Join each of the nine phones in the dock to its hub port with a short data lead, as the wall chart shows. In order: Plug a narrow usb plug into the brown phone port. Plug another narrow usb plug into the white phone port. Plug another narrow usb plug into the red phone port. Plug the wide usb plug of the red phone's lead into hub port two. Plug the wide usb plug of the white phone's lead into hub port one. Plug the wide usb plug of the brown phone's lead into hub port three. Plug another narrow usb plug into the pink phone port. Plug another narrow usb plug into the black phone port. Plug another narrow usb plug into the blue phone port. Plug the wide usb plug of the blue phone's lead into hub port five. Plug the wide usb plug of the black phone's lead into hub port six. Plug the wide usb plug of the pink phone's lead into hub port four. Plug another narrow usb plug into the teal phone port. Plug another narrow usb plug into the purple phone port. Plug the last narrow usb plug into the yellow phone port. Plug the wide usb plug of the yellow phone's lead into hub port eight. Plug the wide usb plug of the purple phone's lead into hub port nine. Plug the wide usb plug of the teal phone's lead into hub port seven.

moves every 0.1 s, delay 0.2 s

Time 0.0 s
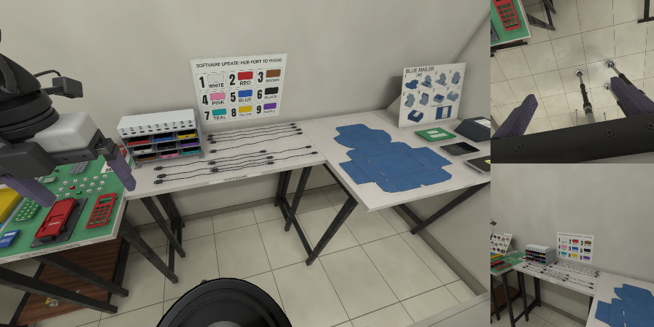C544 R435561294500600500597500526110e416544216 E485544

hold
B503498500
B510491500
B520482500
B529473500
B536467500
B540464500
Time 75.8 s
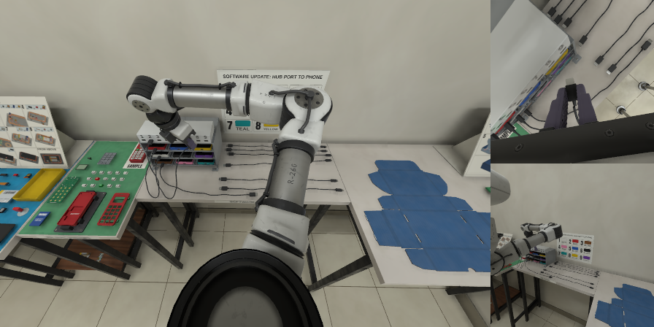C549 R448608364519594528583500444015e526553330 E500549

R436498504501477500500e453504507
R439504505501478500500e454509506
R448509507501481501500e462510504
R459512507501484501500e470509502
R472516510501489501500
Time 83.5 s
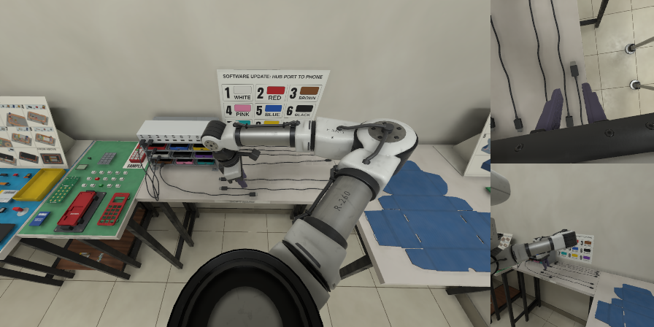C549 R499636344533594503506501400030e561559310 E500549

R510514500e504504496
R505507500
hold
hold
R500509500500500499495
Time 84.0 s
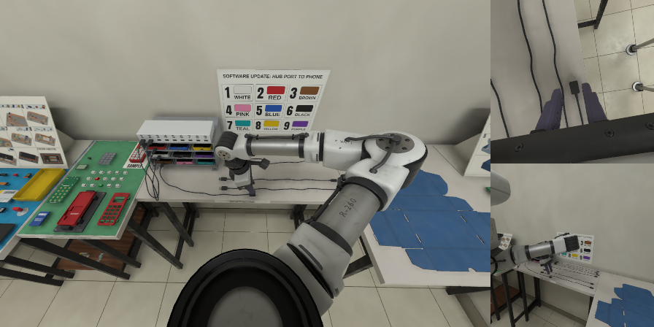C549 R505643343533594503504501400030e565563306 E500549

R500518499499500499500
R499521499
R500518499
R500516499
R500514500
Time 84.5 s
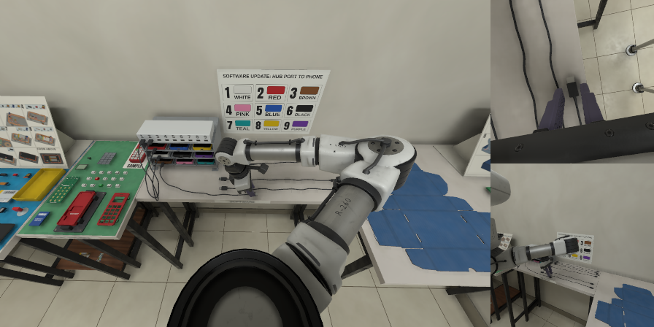C549 R505650343534594502504500400025e565566307 E500549

R500509500500499500500
R500503500500499500475
hold
hold
hold
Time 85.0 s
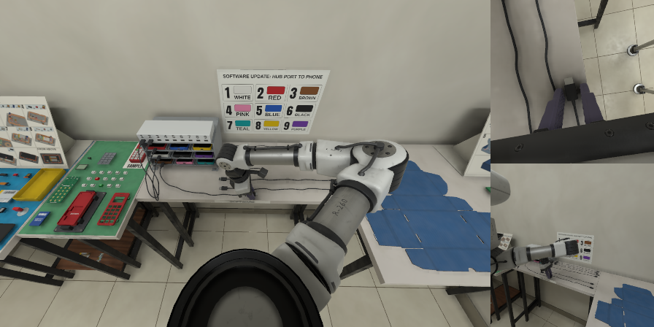C549 R505654343534594502505500400025e564570308 E500549

hold
hold
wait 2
R497486501e499489500
R493469501e497480500
R485452500500496500500e492472502
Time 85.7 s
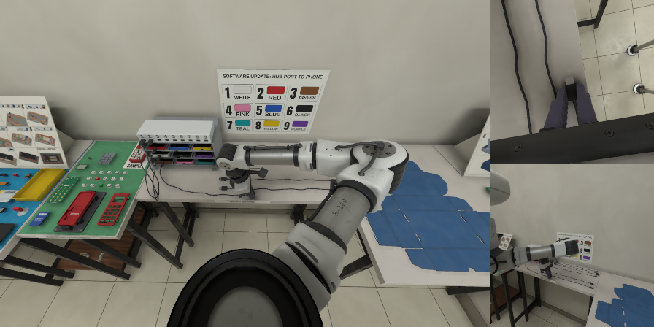C549 R505654343534594502505500400015e564570308 E500549

R476445500499492500500e489472505
R465446502499485500500e480473512
R455452503500479500500e473477518
R447459503500474500500e466479522
R442464503500471500500
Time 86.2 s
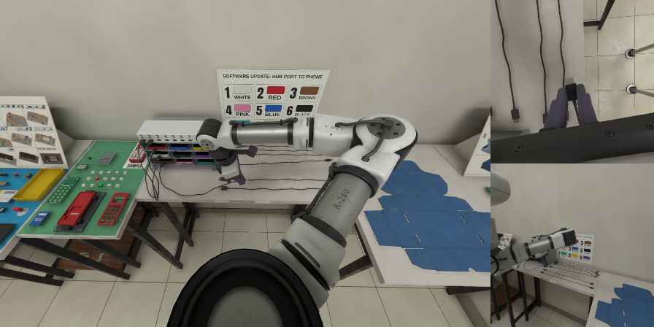C549 R493629344533594507520500402015e559557310 E500549

R440466503500470500500
R439468504500469500500
R438470507500469500500e457489519
R437474511500468500500e456491517
R437481517501468501500e457498516
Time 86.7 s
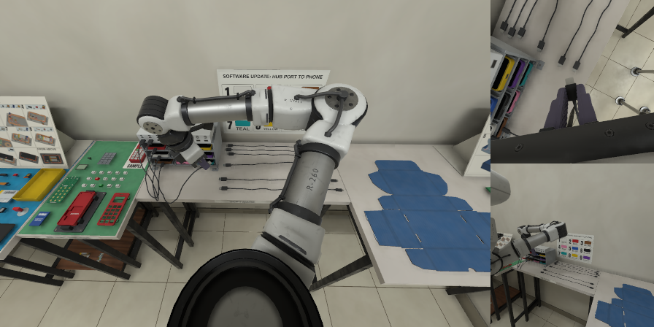C549 R462611345526594523567500426015e540549322 E500549

R437488524501468501500e458503515
R440497530501470501500e460506513
R445503534501472500500
R455508532501476500500
R465512528501481501500
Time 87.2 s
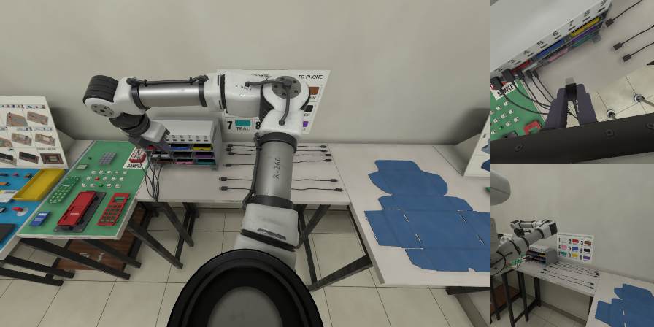C549 R430604357510594533596499473015e517548331 E500549

R477516523501488501500
R487520520501493501500
R494520515e496510503
R499518511e499507502
R501510506
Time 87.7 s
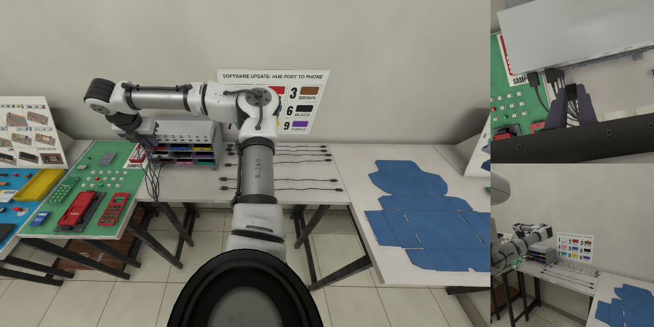C549 R415611369501594535600499499015e505556335 E500549

R501504502500500500500
hold
R500500500
hold
R500501501
R500501503
R500501504
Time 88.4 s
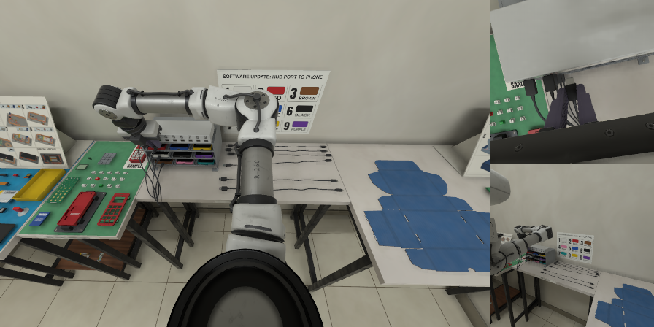C549 R415615371501594535600499499015e505558335 E500549

R500500504
R500500503
R500500504
R500500504
R500500504
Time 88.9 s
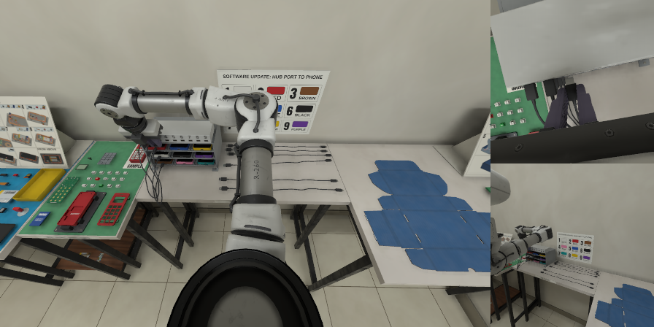C549 R415615373501594535600499499015e504559335 E500549

R500500504
R500500505
R500500506
R500500507
R500500508
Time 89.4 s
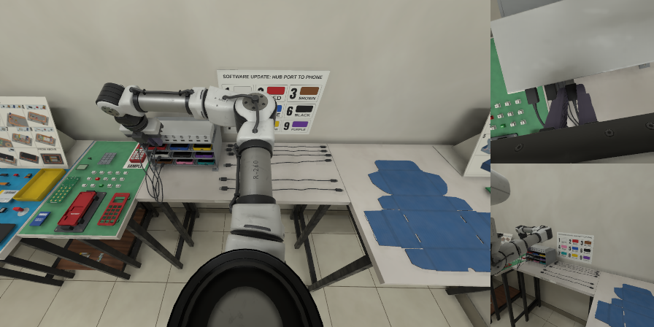C549 R415615375501594534600499499015e504559336 E500549

R500500508
R500500510
R500500511
R500500509
R500500510
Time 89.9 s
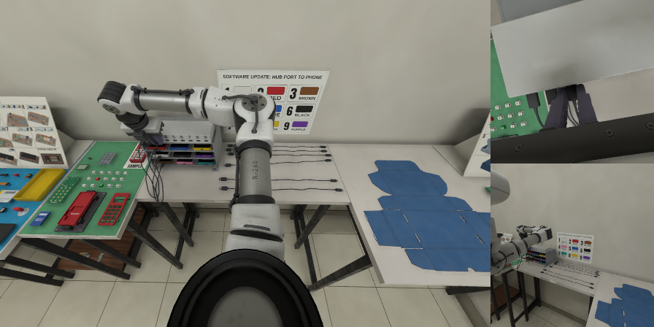C549 R415615376501594534600499499015e503560336 E500549

R500500512
R500501501501500500500
hold
hold
R500501502
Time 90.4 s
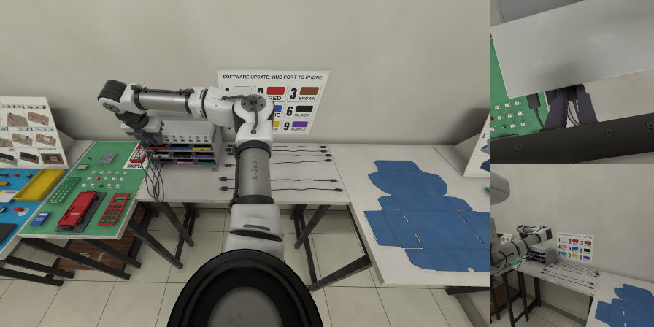C549 R415615376502594533600499499015e503560336 E500549

R500501502501500500500
hold
R500500500500500500500
hold
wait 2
R500501500500500500510
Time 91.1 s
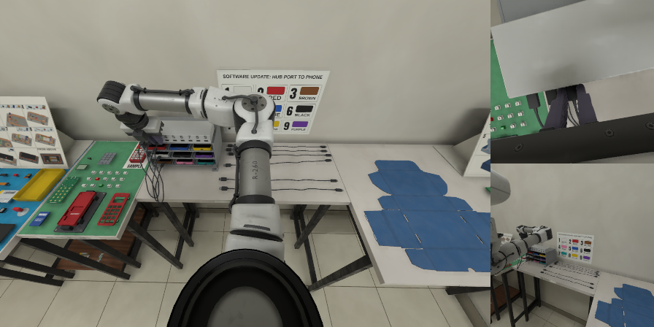C549 R415615376502594534600499499015e503560336 E500549

R500500501500500500506
R500500501501500501500
R500500501502500501500
hold
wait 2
R500491495
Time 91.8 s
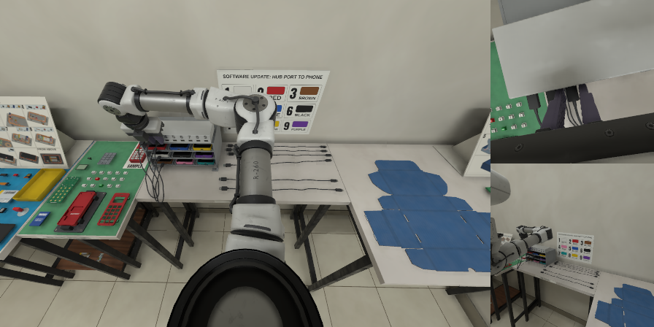C549 R415615376501593535600500499021e504560336 E500549

R500480489
R500471482503500500500
R503469477506501500509e506478494
R522479477507506500500e521478492
R545492481506513500500e537484490
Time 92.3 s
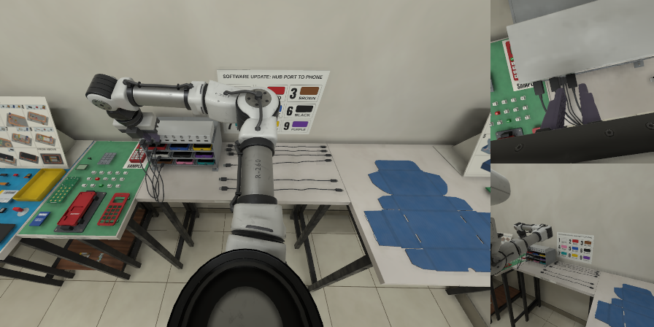C549 R415607371500592538600500499021e505556335 E500549

R561504488503517500500e547493489
R567509492501518500500e549499487
R568512494500519500500e549502485
R567513494500519500500e548502482
R568513495500519499500e546501479
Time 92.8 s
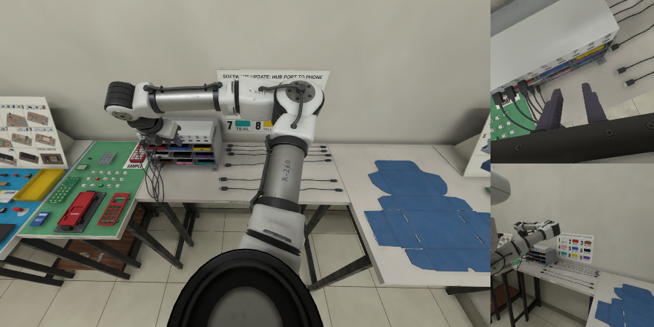C549 R441605363510589544597501475030e523550329 E500549

R568513494500519499500e545502476
R567513494501519499500e544504474
R566513494501518499500e544505471
R566513494500518499500e540504469
R567513493500518499500e538504466
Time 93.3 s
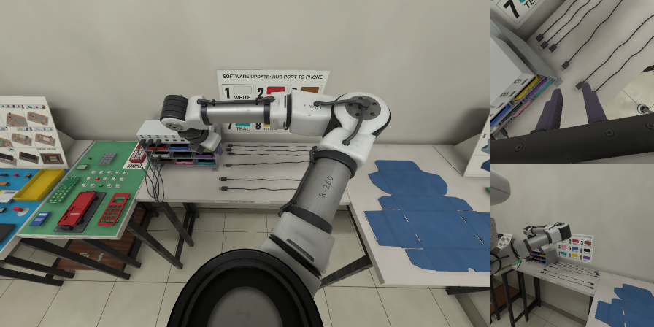C549 R476611360525588540583502444030e548551318 E500549

R567512493500519499500e536505464
R566512493500519500500e534505462
R565512493500518500500e530505462
R566512493501518499500e526505462
R566512493501518499500e522506463
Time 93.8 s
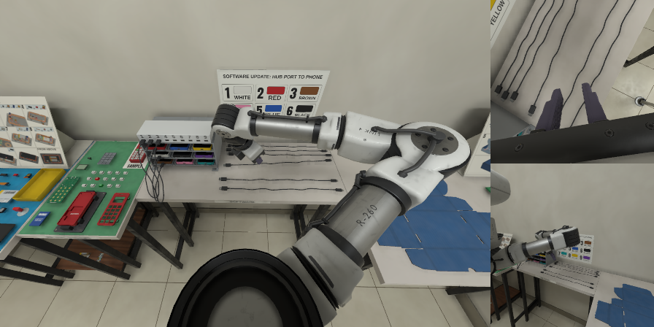C549 R511618357536588529560502420030e568554299 E500549

R566512492500518499500e520505463
R565512493500518499500e517506466
R565512493500518499500e514506469
R565512493500518499500e511505472
R564512492500518499500e509506475
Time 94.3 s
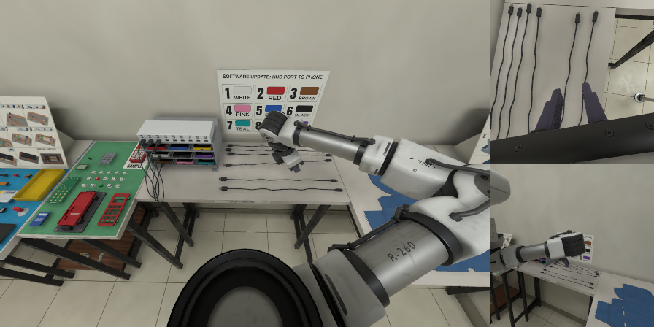C549 R545624353545588517531502405030e580557280 E500549

R559513493500516499500e507508481
R552514494500513499500e506509485
R544516496500509499500e505510488
R538519497500506499500e504511491
R533521499500503499500e503511494
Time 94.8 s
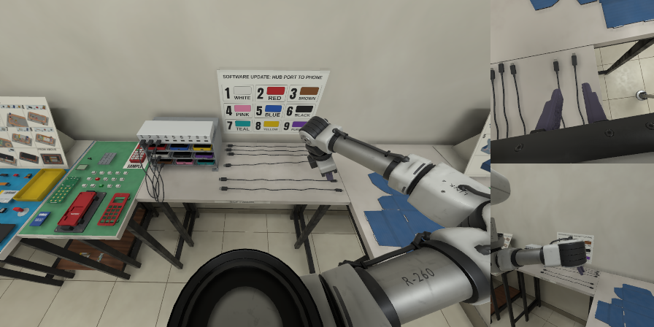C549 R576632350549587503503501400030e584561267 E500549

R529522500501502500500e503512494
R524519500
R517514500
R509508500
R503503500
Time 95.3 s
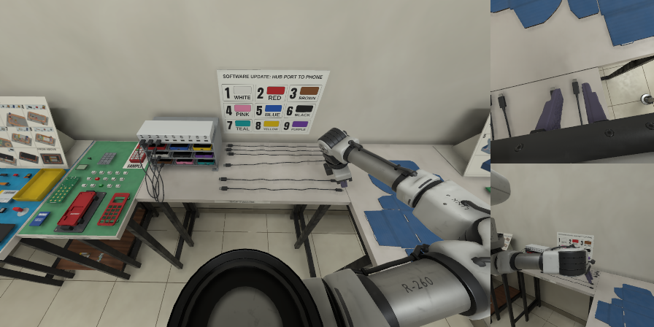C549 R592642349549587501498502400030e586567264 E500549

hold
hold
R498509500499502499494
R497518499498504499500
R498522499498504499500
R500519499499503500500e499508507
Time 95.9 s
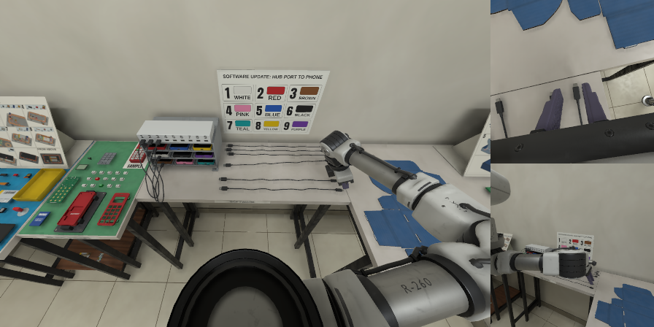C549 R593644349550587500497502400030e586569264 E500549

R499516500
R499513500
R500508500
R500503500500500500476
hold
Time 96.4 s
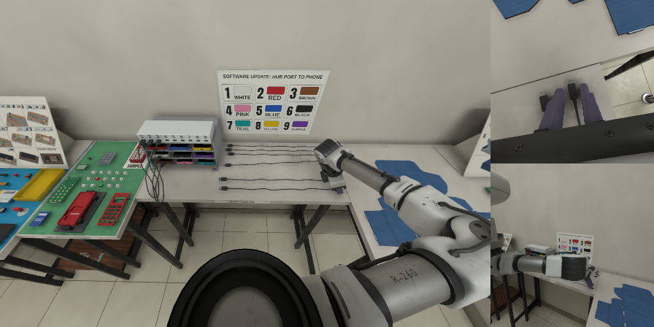C549 R592654349550587496493500400024e586574268 E500549

hold
hold
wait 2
R500485501500497500500
R500468502500493500500e501479490
R500449503500487499500e500467485
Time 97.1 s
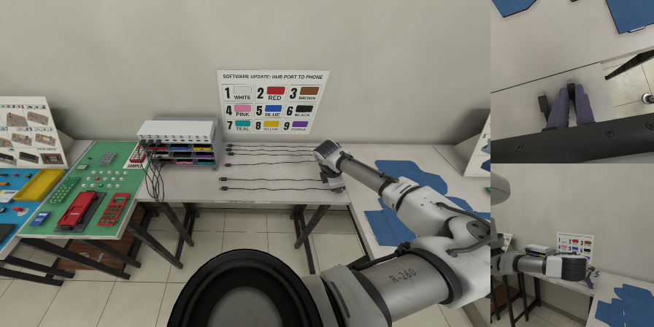C549 R592654349550586496493500400011e586574268 E500549

R498439505500481498500e499462479
R497435509501475498500e497462476
R495437512501470497500e496465473
R494443513502468496500e496473472
R493449514502467495500e496480472
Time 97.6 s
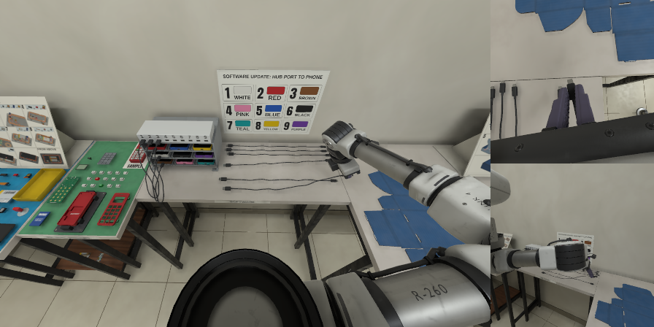C549 R591629351551585511521500402011e586559259 E500549

R493453515503467496500e497487473
R492454516504466496500e498493473
R491454515504466496500e499498475
R491454514505467497500e500503479
R490454514505467498500e501507485
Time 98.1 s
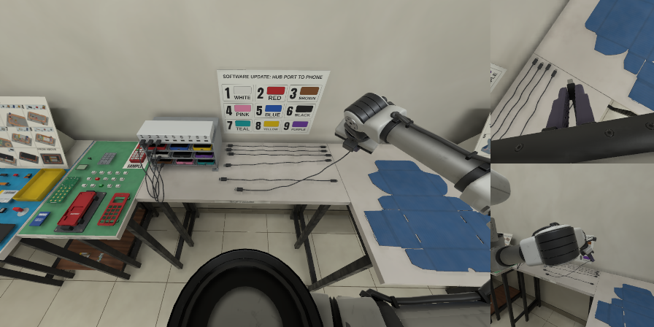C549 R588602359541581542572500431011e584549245 E500549

R490454513505467498500e503512491
R490456511505468498500e505517498
R490458509505470499500e505516505
R490461507505473499500e504513510
R491462505504476500500e503509513
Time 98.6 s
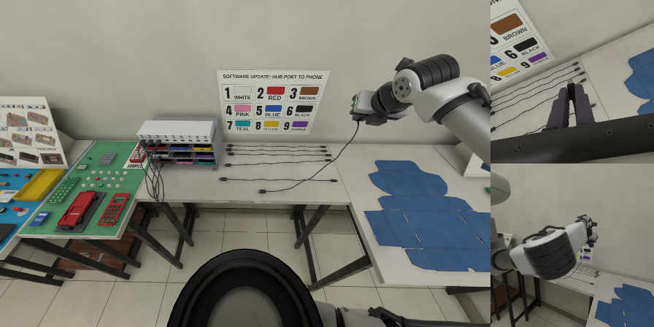C549 R582578365511575565598500483011e585553239 E500549

R491462503504477500500
R490462502504477500500
R489464500503477500500
R486468499502477501500e499498526
R482475497501476500500e497494524
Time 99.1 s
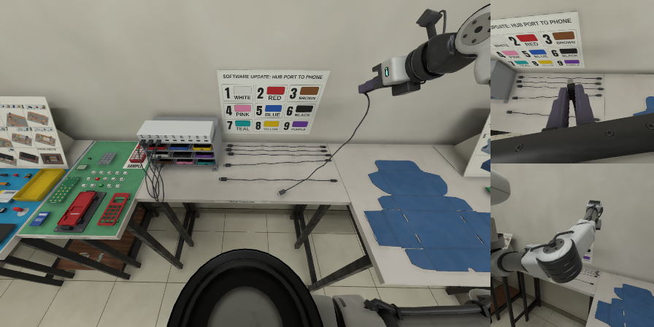C549 R577558368481570568596500527011e586558247 E500549

R476484496500475499500
R467498493498472498500
R459510491496469497500
R452521490495467495500e496506527
R448527489495468494500e496507525
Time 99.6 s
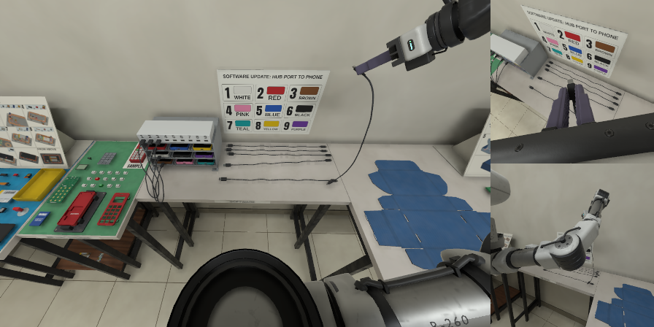C549 R566547366453570553574499567011e585557260 E500549

R442527490496473493500e496508522
R438524493497479494500e495506522
R435517496498487495500e495501516
R434512499499495497500e495498514
R434510500499499498500e494496515
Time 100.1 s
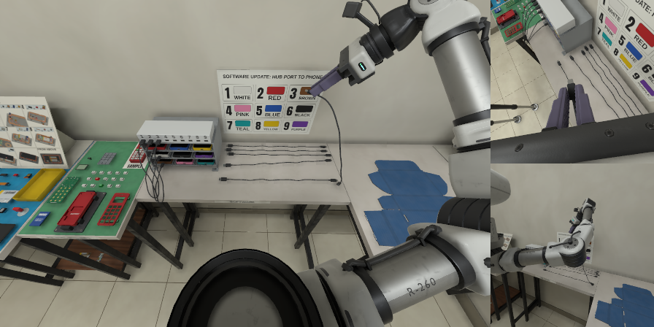C549 R538559361442579520532500595011e583561273 E500549

R434512501499502498500e492493517
R436518502499505498500e492491515
R438525502499508498500e492491514
R443533503499512498500e492491513
R447540504499515498500e491489513
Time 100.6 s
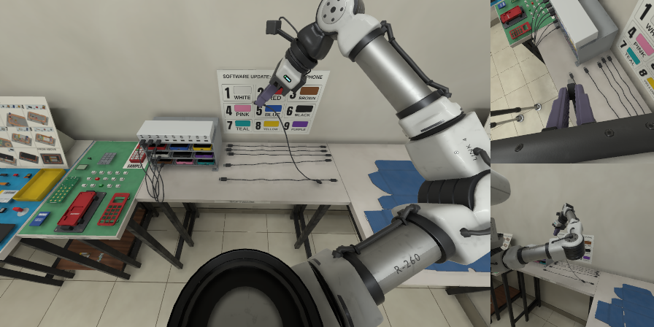C549 R504567360446582517530500596011e579558281 E500549

R450544504499516498500e488485515
R451545503499517498500e483481519
R452545503499518498500
R452546504499519498500e474492535
R453547505499520499500e469498541
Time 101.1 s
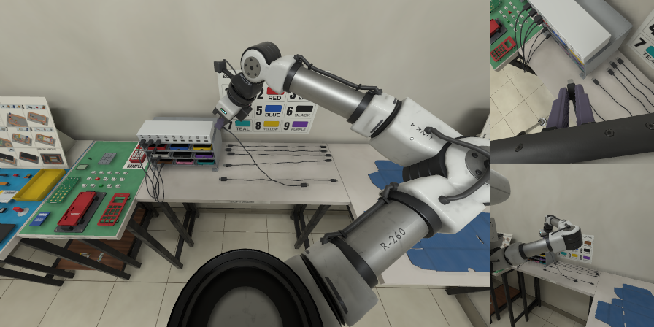C549 R476587361455585527552500586011e573551290 E500549

R455549506499522499500e465511547
R458551507500524499500e458514548
R459553507500526500500
R462553508501527500500
R465552509501528500500
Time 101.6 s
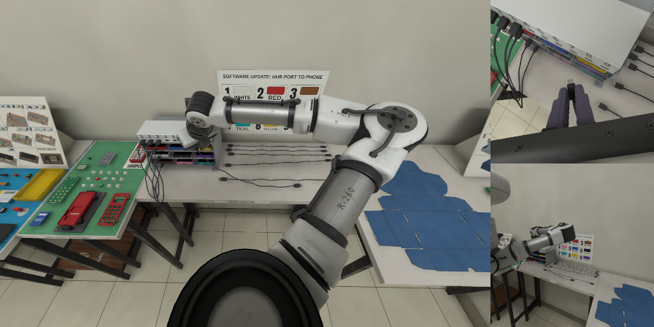C549 R452612364470587539579500561011e555552312 E500549

R470548510501527500500e442526535
R475543510501524500500e450524526
R482536510501520500500
R488530511500517500500
R492523512500513500500
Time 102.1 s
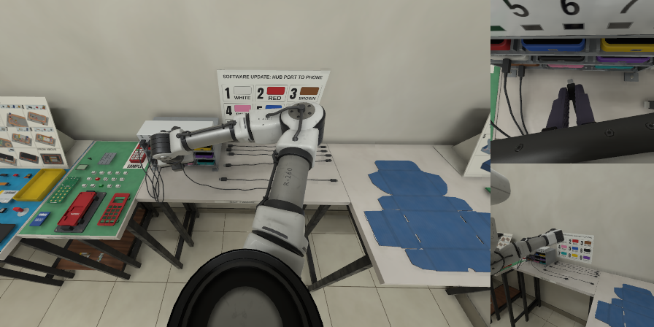C549 R435638368491586550598499520011e528563331 E500549

R495518510500510500500
R498510506
hold
hold
hold
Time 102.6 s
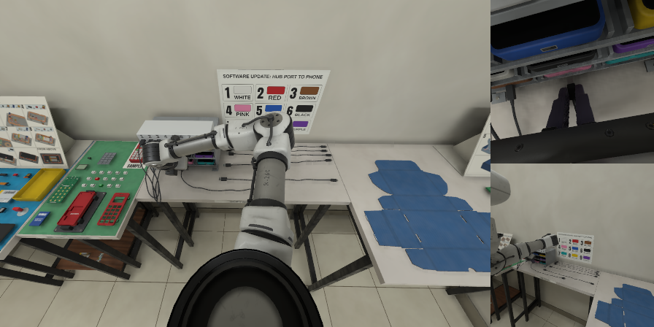C549 R430649372502586550600499499011e516572336 E500549

hold
R500499502
R500498504
R499498505
R499499505e498495500
R500500504e498496500
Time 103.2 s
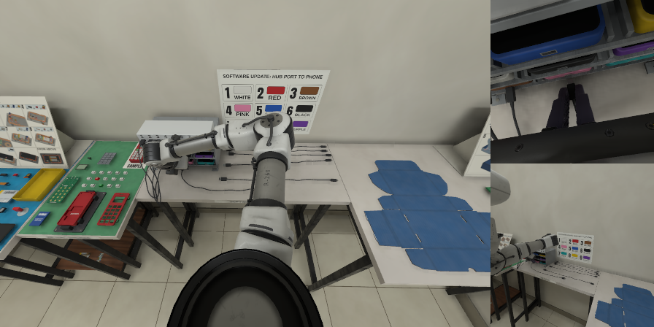C549 R430649373502586550600499499011e516572336 E500549

R500500504
R500499505
R500499505
R500500505501501500500
R500500506
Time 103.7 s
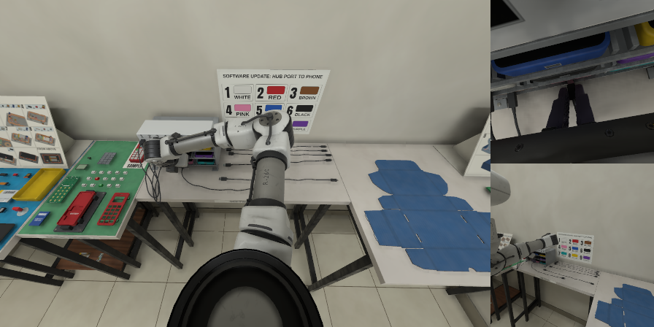C549 R430649375502587550600499499011e516571336 E500549

R501500507
R501499509
R501499510
R500500509
R500500510
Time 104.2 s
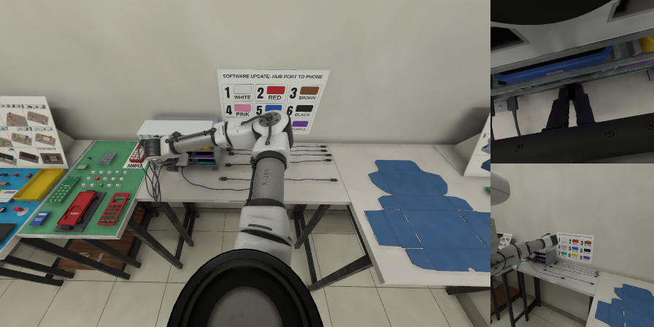C549 R430649377502587550600499498011e516571336 E500549

R500500511
R500501501500500500500
R500500501502500500500
hold
hold
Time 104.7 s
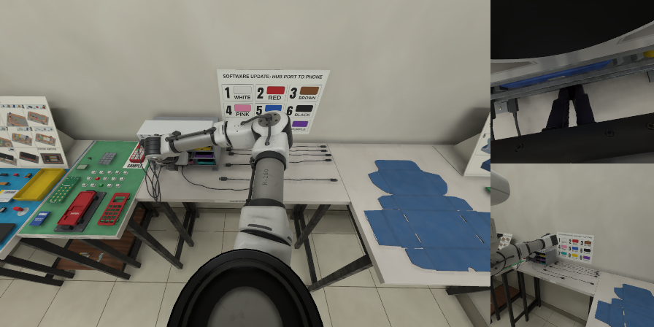C548 R430649377502588548600498498011e515571336 E500549

hold
hold
R500500500500500500500
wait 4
R500500500500500500510
R500500501501500500509
hold
R500500500501500500500
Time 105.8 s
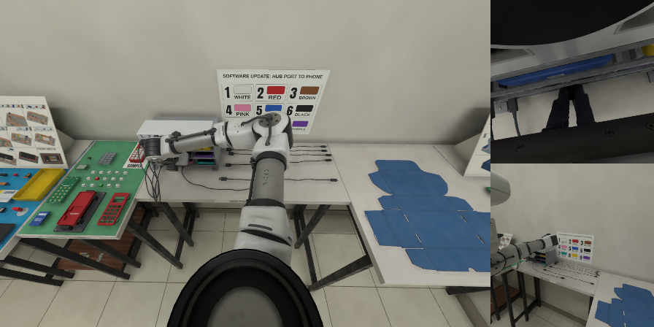C549 R430649377502587549600498499011e516571336 E500549

hold
hold
R500495497
R500485490
R500474484499500501500
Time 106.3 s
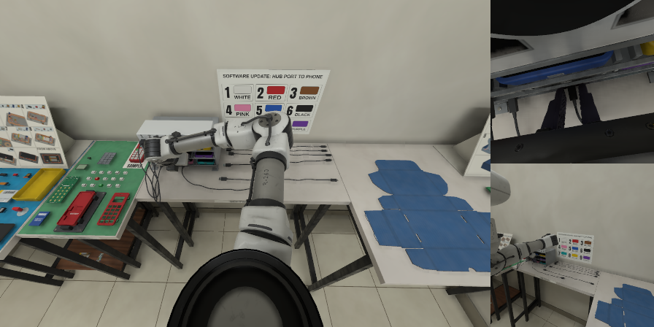C549 R430649377502586551600498499020e516571336 E500549

R500466482498500501500e507479496
R505460482496501501510e510474494
R515455481494504501500
R532462484495509501500
R551480491498514501500e539487484
